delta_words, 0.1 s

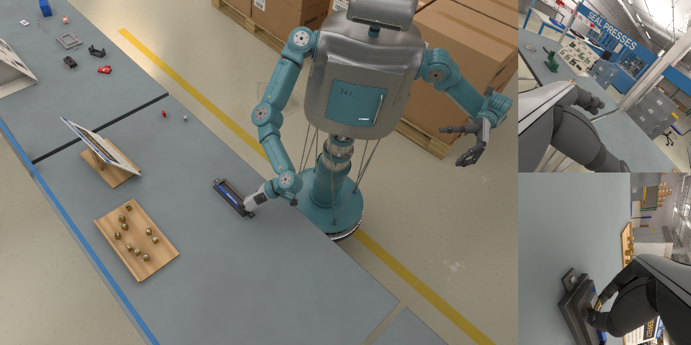R -16 1213 796, -45 75 49, -74 0 -67, 7, tips 16 30 124, 16 59 125, 7 45 65. L 606 867 788, -95 25 -17, -19 -8 98, 96, tips 15 12 123, 21 -106 124, 4 -106 125. Base. Camera 1251, 3 79 61, 100 -3 0

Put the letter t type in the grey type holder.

R right 0 tipright 1 close 2t500500500m500500500 L right 0 B500500500
